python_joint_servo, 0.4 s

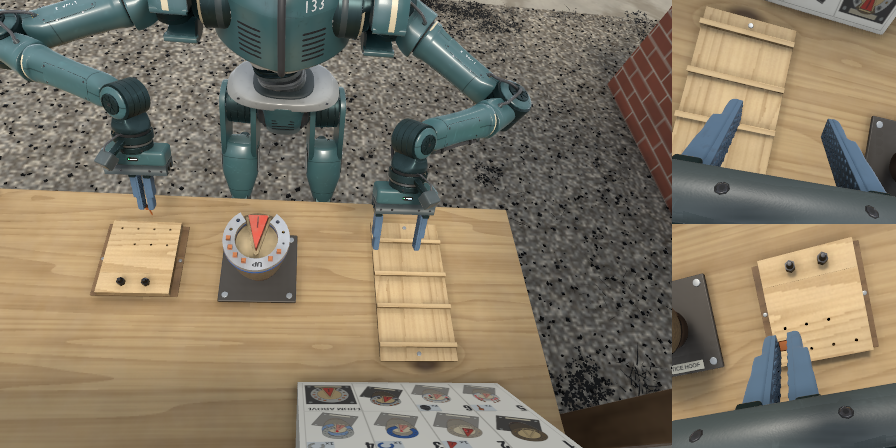R joints 68 69 -69 132 -117 83 63, 417 -255 167, 41 1 -91, 0 -100 -1, 8. L joints 64 55 -60 118 -126 86 56, 504 236 189, 52 0 -86, 1 -100 1, 70. Torso joints 439. Base. Camera 896 26 913, -51 11 -85, 3 99 11
right.servo_j([1.181, 1.202, -1.208, 2.311, -2.046, 1.449, 1.091])
right.gripper.move(0.008)
left.servo_j([1.109, 0.964, -1.042, 2.067, -2.191, 1.509, 0.981])
left.gripper.move(0.070)
torso.move(0.439)
base.move(0.000, 0.000, 0.000)

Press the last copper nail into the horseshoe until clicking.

right.servo_j([1.296, 0.823, -1.195, 2.205, -2.040, 1.673, 1.276])
right.gripper.move(0.000)
left.servo_j([1.106, 0.965, -1.044, 2.067, -2.193, 1.506, 0.981])
torso.move(0.440)
